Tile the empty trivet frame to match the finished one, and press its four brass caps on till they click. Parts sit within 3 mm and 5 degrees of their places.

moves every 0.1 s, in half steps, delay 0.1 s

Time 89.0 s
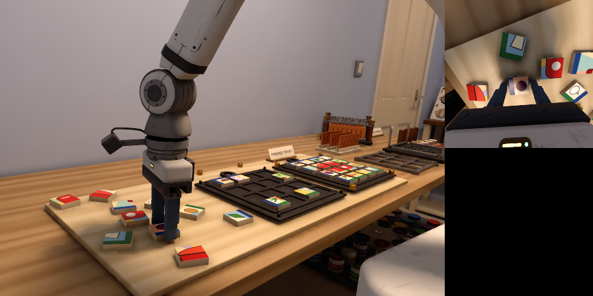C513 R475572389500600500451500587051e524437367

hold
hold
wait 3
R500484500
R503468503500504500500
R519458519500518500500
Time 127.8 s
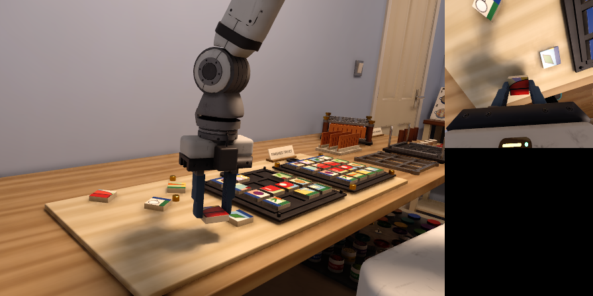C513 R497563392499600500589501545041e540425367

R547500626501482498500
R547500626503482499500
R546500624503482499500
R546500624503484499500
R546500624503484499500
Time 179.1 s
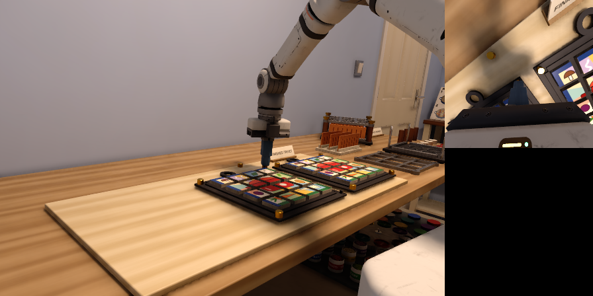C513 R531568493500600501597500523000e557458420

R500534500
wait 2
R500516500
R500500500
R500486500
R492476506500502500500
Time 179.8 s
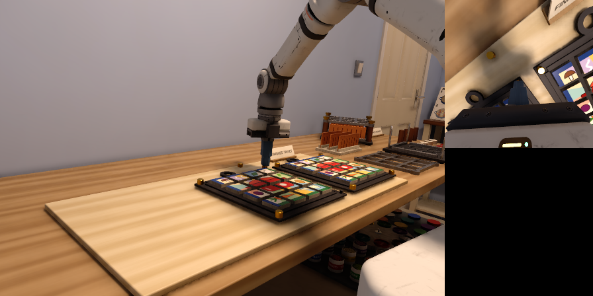C513 R531569493500600500597500523000e557458420

R455478533499510502500
R417494562499518502528
R409516566500520500500
R430526550500516500500
R464520525502508501500
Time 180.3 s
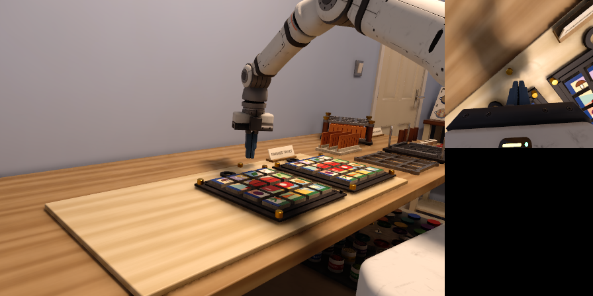C513 R518566502500600499599500514005e551469424

hold
hold
hold
hold
hold
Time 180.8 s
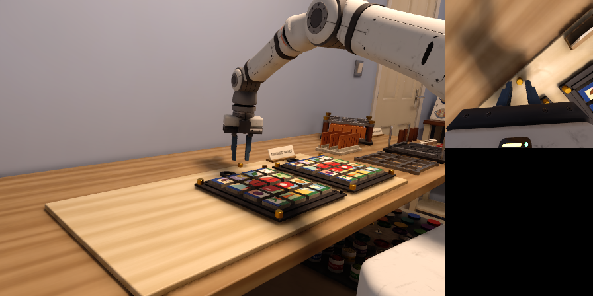C513 R513569506500600500599500510028e548477426

R502510501
R503520503
R503522503
R501514503500500500480
hold
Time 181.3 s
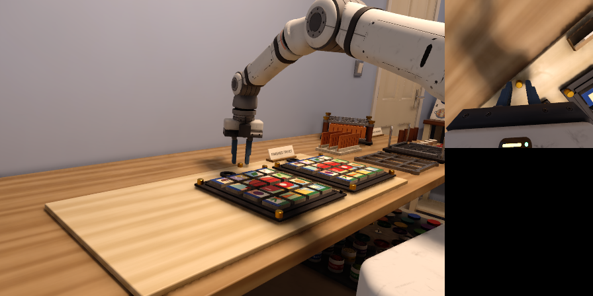C513 R514572506500600500599500510028e548479426

hold
hold
hold
hold
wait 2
R503484499
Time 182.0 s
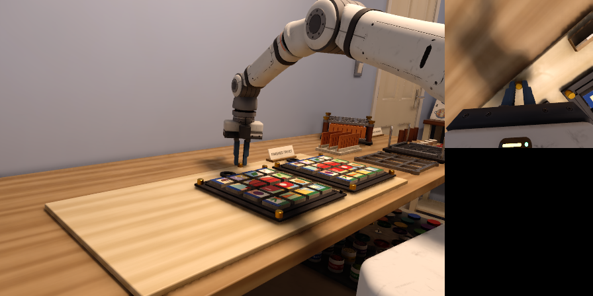C513 R514573506500600500599500510014e548479427

R506468496500502500500
R522456480500516500500
R542458457500532500500
R571468429500550500500
R592482407500564500500
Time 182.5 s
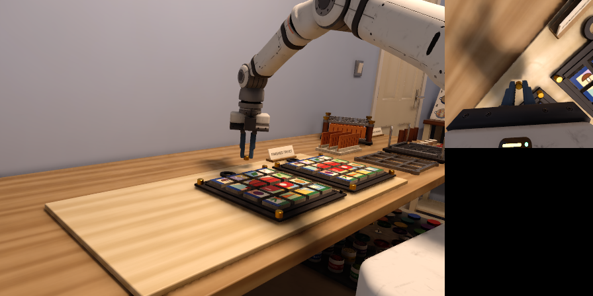C513 R519565501500600501600500496014e551469424

R604494396497574501500
R606498395497576501500
R604500394498576499500
R604500394498574499500
R604502394498574499500
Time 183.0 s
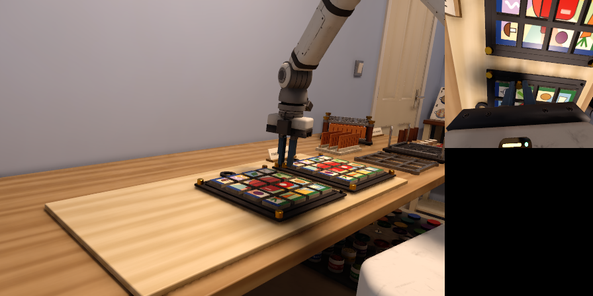C513 R544563475500600501578501437014e563443411

R603502398498574499500
R594506406498568499500
R581508418498558499500
R559510440498542499500
R538508463500528500500
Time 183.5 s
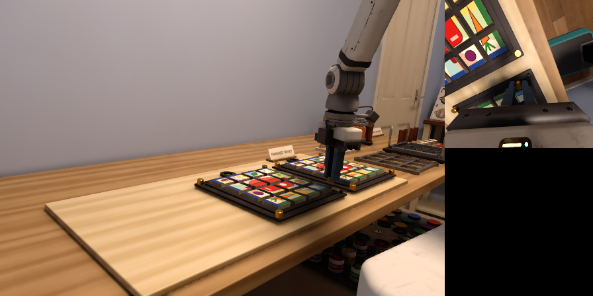C513 R567564452500600500532500405014e575430399

R517506482
R506502496500504500500
R500500500
hold
hold
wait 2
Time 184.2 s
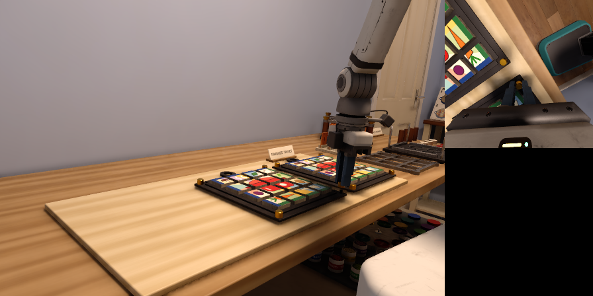C513 R571565448500600500523500403014e578428398

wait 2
R502506501
R503512503
R503516503
R502516501
R501512498
R500512500
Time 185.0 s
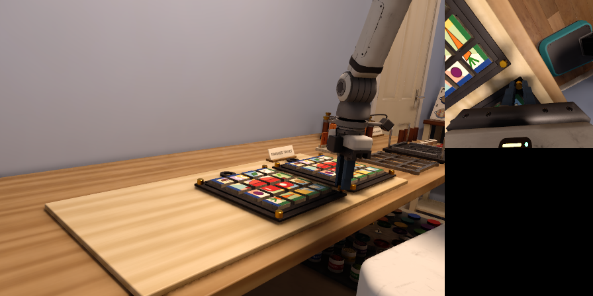C513 R571568449500600500523500403014e578430400

hold
R500502500
hold
hold
R500502500500500500510
R500502500500500500506
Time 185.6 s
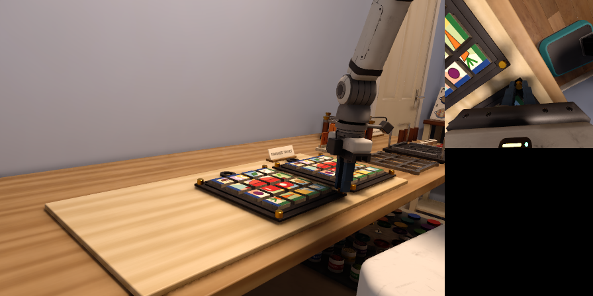C513 R571569449500600500523500403014e578431401

hold
hold
R501494498
R500486500
R500482500
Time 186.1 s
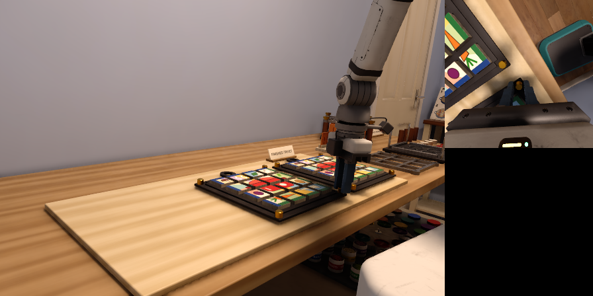C513 R571569449500600500523500403020e578431401

R500486500
hold
hold
R500500500500500500479
hold
hold
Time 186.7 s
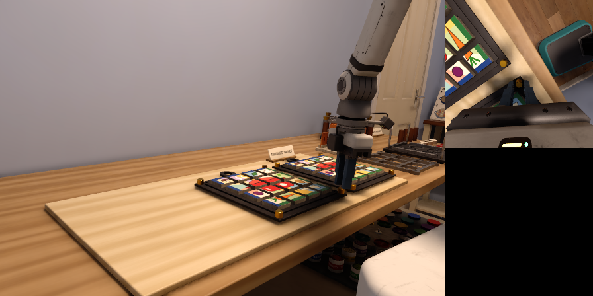C513 R571567449500600500523500403020e578429399

hold
hold
hold
R500502500
R500510500
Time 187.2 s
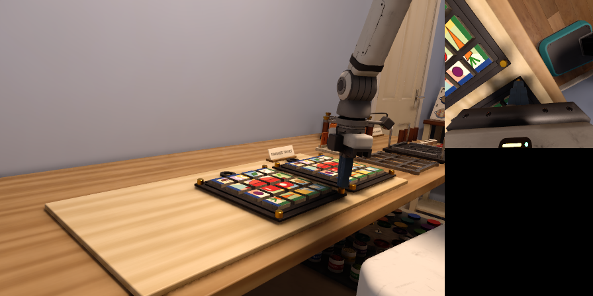C513 R571567449500600500523500403000e578429399

R500518500
R500522500
R500524500
R500528500
R500532500
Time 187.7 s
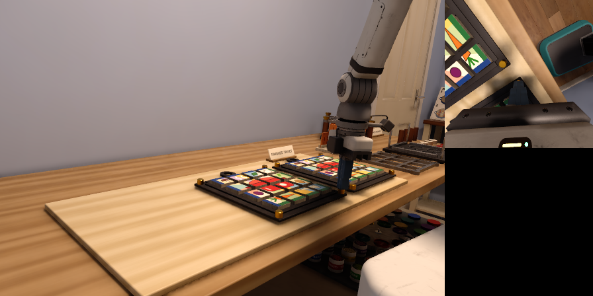C513 R571568449500600501523501403000e578430400

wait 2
R500516500
R500498500
R500486500
R498472499
R486460493500494500500
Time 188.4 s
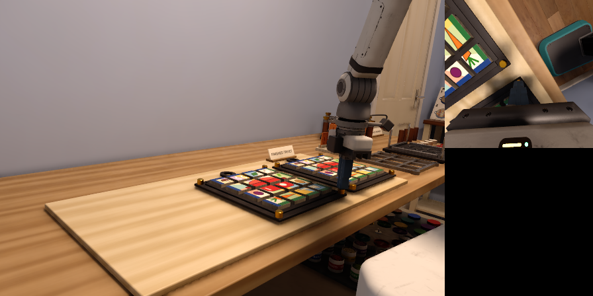C513 R571567449500600500523500403000e578430399

R467450484500486500540
R446430473500478500540
R432410464500472500540
R425398459500468500540
R423400459500468500540
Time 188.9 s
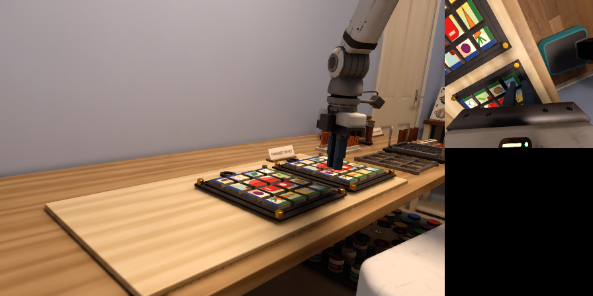C513 R562552444500600500536500407016e575421386

R430408463500470500540
R439420468498474499535
R457442479497482501500
R473466486499488502500
R487486494
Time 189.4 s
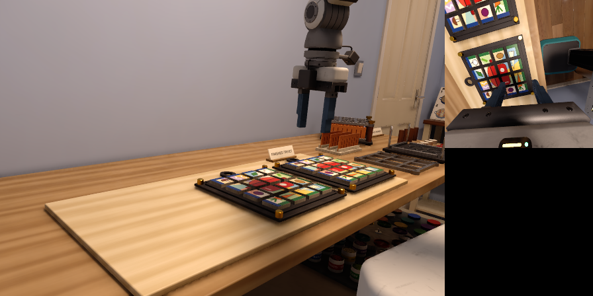C513 R545531436500600500557500418061e574414369

R496494499500498500500
hold
hold
hold
hold
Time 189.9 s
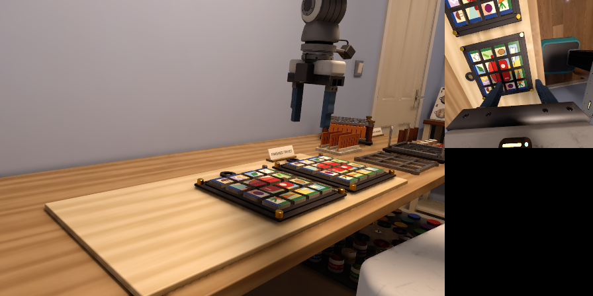C513 R544529435500600500559500419069e574414367

hold
hold
hold
hold
hold
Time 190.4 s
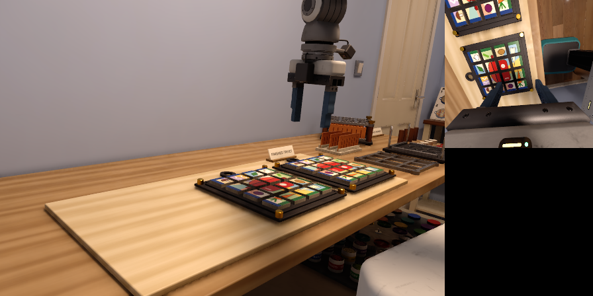C513 R544529435500600500559500419069e574414367

hold
hold
hold
hold
hold
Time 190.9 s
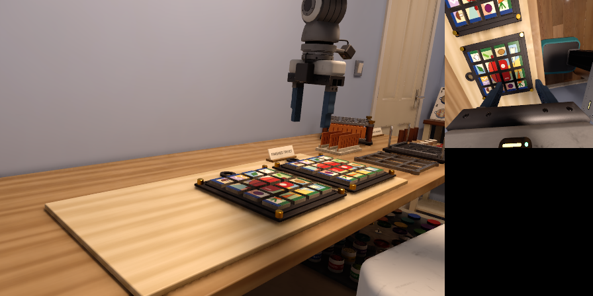C513 R544529435500600500559500419069e574414367

done
